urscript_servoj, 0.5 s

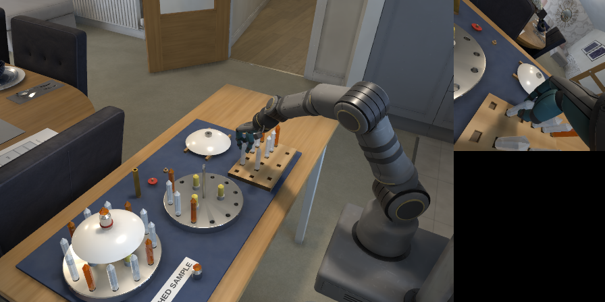R joints -31 29 -56 110 63 26 -51, 529 -124 916, 1 0 -100, 97 -26 1, 7, tips 13 25 105, 13 52 106, 5 36 63. Torso joints 508. Base. Camera 143 774 1607, 36 -72 -59, -88 -47 4
servoj([-0.5408, 0.5070, -0.9838, 1.9187, 1.1078, 0.4504, -0.8843])
rq_move(233)
set_thumb([0.013, 0.025, 0.105])
set_index([0.013, 0.052, 0.106])
set_middle([0.005, 0.036, 0.063])
set_torso([0.508])
set_base([0.000, 0.000, 0.0000])

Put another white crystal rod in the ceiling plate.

servoj([-0.7396, 0.4394, -1.1458, 1.9495, 0.9403, 0.4759, -0.7069])
rq_move(255)
set_thumb([0.014, 0.033, 0.102])
set_index([0.014, 0.042, 0.103])
set_middle([0.006, 0.036, 0.060])
